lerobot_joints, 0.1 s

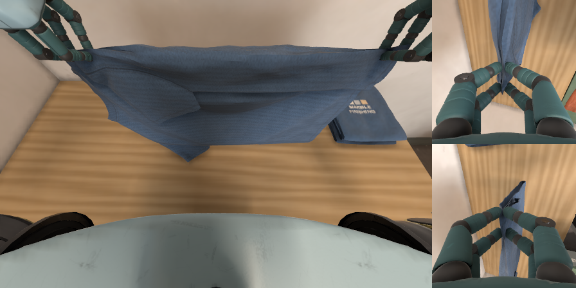R joints 12 129 10 113 -53 78 25, 413 -341 452, 30 0 -95, -95 0 -30, 0, tips 18 -10 128, 19 6 128, -19 8 128, -19 -8 129. L joints 143 67 -106 117 110 -99 50, 414 264 451, 30 0 -95, -95 0 -30, 0, tips 19 7 131, 19 -9 132, -19 -10 132, -19 7 132. Torso joints 755. Base. Head 0 62. Camera 117 0 635, 47 0 -88, 0 -100 0
{"right_j1.pos": 12.2, "right_j2.pos": 129.0, "right_j3.pos": 10.2, "right_j4.pos": 113.3, "right_j5.pos": -52.9, "right_j6.pos": 78.0, "right_j7.pos": 25.0, "right_grip.pos": 0, "right_thumb_x.pos": 18.4, "right_thumb_y.pos": -10.0, "right_thumb_z.pos": 128.4, "right_index_x.pos": 18.6, "right_index_y.pos": 6.2, "right_index_z.pos": 127.9, "right_middle_x.pos": -18.6, "right_middle_y.pos": 7.9, "right_middle_z.pos": 128.2, "right_ring_x.pos": -18.6, "right_ring_y.pos": -8.2, "right_ring_z.pos": 128.6, "left_j1.pos": 142.6, "left_j2.pos": 66.5, "left_j3.pos": -105.7, "left_j4.pos": 117.0, "left_j5.pos": 109.5, "left_j6.pos": -98.6, "left_j7.pos": 49.8, "left_grip.pos": 0, "left_thumb_x.pos": 19.1, "left_thumb_y.pos": 6.9, "left_thumb_z.pos": 130.8, "left_index_x.pos": 18.6, "left_index_y.pos": -9.2, "left_index_z.pos": 131.7, "left_middle_x.pos": -18.6, "left_middle_y.pos": -10.3, "left_middle_z.pos": 132.0, "left_ring_x.pos": -18.6, "left_ring_y.pos": 6.8, "left_ring_z.pos": 132.3, "t1.pos": 754.5, "forward.pos": 0.0, "left.pos": 0.0, "turn_left.pos": 0.0, "pan.pos": 0.0, "tilt.pos": 62.0}

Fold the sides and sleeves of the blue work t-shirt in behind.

{"right_j1.pos": 11.8, "right_j2.pos": 129.0, "right_j3.pos": 10.3, "right_j4.pos": 113.1, "right_j5.pos": -53.1, "right_j6.pos": 77.4, "right_j7.pos": 25.0, "right_grip.pos": 0, "right_thumb_x.pos": 18.5, "right_thumb_y.pos": 14.5, "right_thumb_z.pos": 113.0, "right_index_x.pos": 18.6, "right_index_y.pos": -29.1, "right_index_z.pos": 99.2, "right_middle_x.pos": -18.6, "right_middle_y.pos": -28.1, "right_middle_z.pos": 99.2, "right_ring_x.pos": -18.6, "right_ring_y.pos": 28.8, "right_ring_z.pos": 98.5, "left_j1.pos": 142.4, "left_j2.pos": 66.4, "left_j3.pos": -105.7, "left_j4.pos": 116.7, "left_j5.pos": 109.1, "left_j6.pos": -98.2, "left_j7.pos": 49.6, "left_grip.pos": 0, "left_thumb_x.pos": 18.9, "left_thumb_y.pos": -24.8, "left_thumb_z.pos": 108.3, "left_index_x.pos": 18.6, "left_index_y.pos": 35.4, "left_index_z.pos": 92.7, "left_middle_x.pos": -18.6, "left_middle_y.pos": 35.3, "left_middle_z.pos": 93.1, "left_ring_x.pos": -18.6, "left_ring_y.pos": -36.7, "left_ring_z.pos": 91.9, "t1.pos": 754.5, "forward.pos": -0.1, "left.pos": -0.1, "turn_left.pos": 0.0, "pan.pos": -0.1, "tilt.pos": 61.9}
